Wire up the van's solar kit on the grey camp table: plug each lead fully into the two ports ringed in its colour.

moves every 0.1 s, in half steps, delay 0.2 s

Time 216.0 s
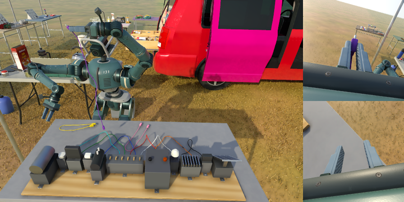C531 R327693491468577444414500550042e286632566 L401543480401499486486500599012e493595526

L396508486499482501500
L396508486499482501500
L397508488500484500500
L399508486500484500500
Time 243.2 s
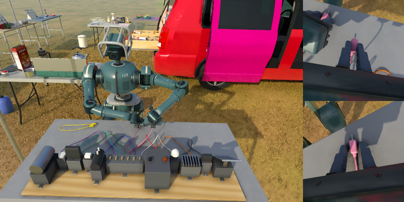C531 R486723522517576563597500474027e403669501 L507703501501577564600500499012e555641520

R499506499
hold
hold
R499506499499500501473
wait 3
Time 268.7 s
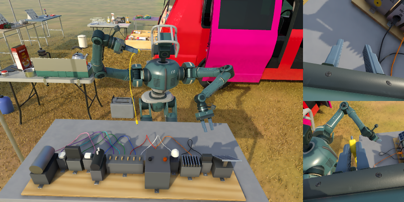C531 R486576503592536517518501402012e418619532 L601693474528577442410500457042e639623551

B501529511
B501526509
B501524508
B501521508
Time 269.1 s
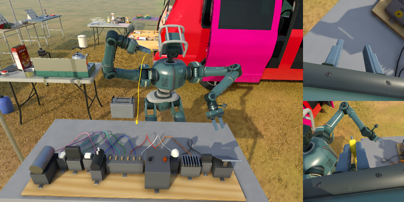C531 R504576504591536521522501402012e435619530 L619693479530577443412500453042e655623557

B500519507
B500516506
B500512504
B501509503
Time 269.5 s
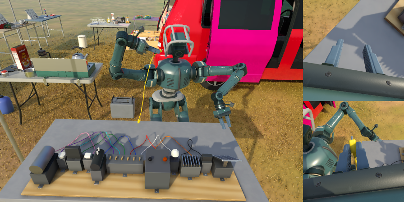C531 R516576504591536523524501403012e446619530 L632693483531577444413500451042e665623561

B501506502
hold
hold
hold
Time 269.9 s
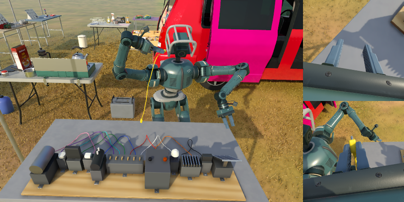C531 R521576505590536524525501403012e451619529 L637693484532577444413500450042e670623563

hold
hold
hold
hold
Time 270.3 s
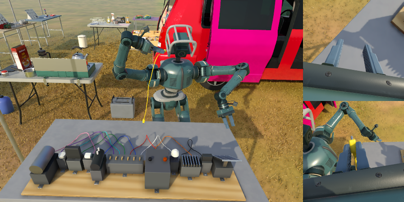C531 R521576505590536524525501403012e451619529 L637693484532577444413500450042e670623563

hold
hold
R526502490500504500500
R556504479500510500500
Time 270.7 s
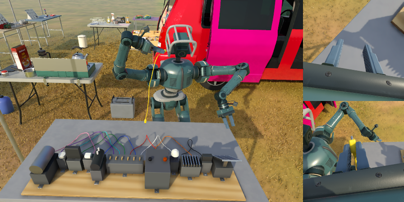C531 R521576505590536524525501403012e451619529 L637693484532577444413500450042e670623563

R579506471500512500500
R589506468500514500500
R595506465500516500500
R597506464500518500500
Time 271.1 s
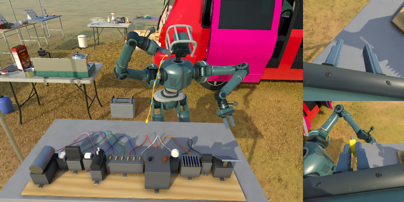C531 R532577501592536518519501402012e454618527 L637693484532577444413500450042e670623563

R598506462501518499500e539480484
R600506464501516499500e543478485
R598506465500516500500
R597506464499518499500
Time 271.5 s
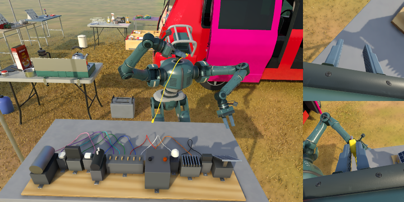C531 R553578493593536507507501400012e463614523 L637693484532577444413500450042e670623563

R598506462499518499500
R597504464500516500500
R597506464500516500500
R597506464500518500500
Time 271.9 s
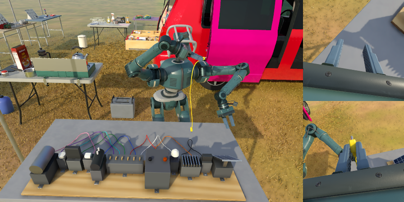C531 R575580486593536496495501400012e475610519 L637693484532577444413500450042e670623563

R597506464501518499500
R597504464501518499500
R597506464499516499500
R594506464499516499500
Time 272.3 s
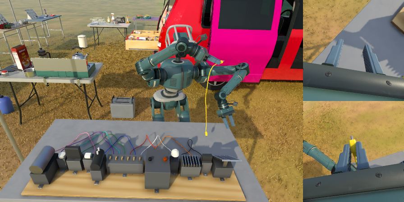C531 R597581478592536484483501401012e492605517 L637693484532576444413500450042e670623563

R585506466500516500500
R576504471500514500500
R564502475500512500500
R551502478500508500500
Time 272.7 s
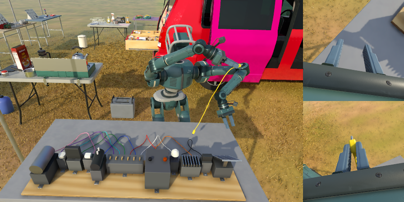C531 R617583471590536474472501404012e513602519 L637693484532577444413500450042e670623563

R529502487500506500500
hold
hold
R497498500
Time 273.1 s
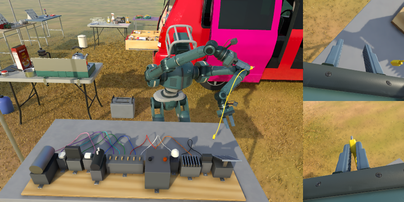C531 R629584467588536468465501406012e529603524 L638693484532577444413500450042e670623563

hold
hold
R487520485501504501500
R470542473503508506500
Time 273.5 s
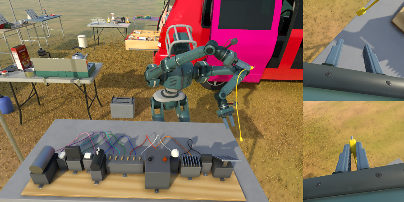C531 R629584467587536467465501406012e529603524 L637693484532577444413500450042e670623563

R452560476504512510500e426498475
R439568496505514512500e403488482
R431570516506516513500
R428570530506516513500
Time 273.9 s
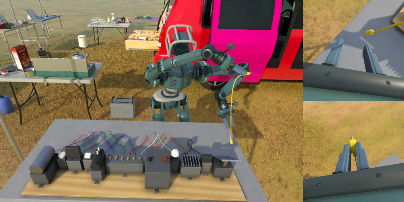C531 R623592463584540463460501408012e520603520 L637693484532577444413500450042e670623563

R427568539506514513500
R427566542508514512500
R426564540508516512500
R426562540509516513500
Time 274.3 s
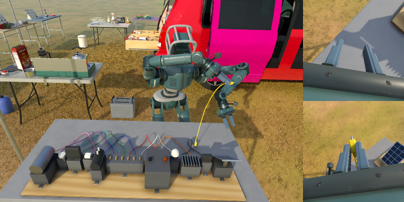C531 R607606468576548456449500414012e498599521 L637693484532577444413500450042e670623563

R424560539509514513500
R423560537508514512500 L497500500500500500540
R420560537509516510500e443488535 L476502500500496500540
R420560537509516510500 L455504501500492500540
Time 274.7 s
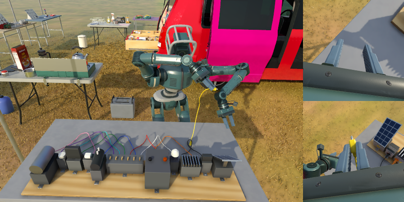C531 R590620476566557451440501420012e482595528 L637693484532577444413500450042e670623563

R422562536509516510500 L438506500500490500536
R426566534509516510500 L426508499500488500500
R433572531511516512500e457524506 L418508499501488499500e432498443
R442578528509516510500e466528498 L414506500501488499500e423498445
